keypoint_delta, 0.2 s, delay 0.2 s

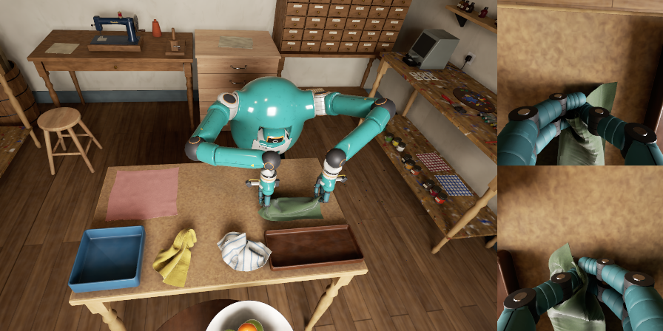R 128 932 761, 1 100 -1, -13 1 99, 0, tips 0 -4 143, 12 6 145, -12 7 145. L 368 936 797, -1 100 -2, 13 -1 -99, 0, tips 0 4 142, 12 -2 144, -12 -9 146. Base. Camera 1000, 5 69 72, 100 -7 0

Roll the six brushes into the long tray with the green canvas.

R519490496502499494502500494t500514492i500488495m500487494 L520492492500500496500501496t500488493i500507496m500516493 B500500500
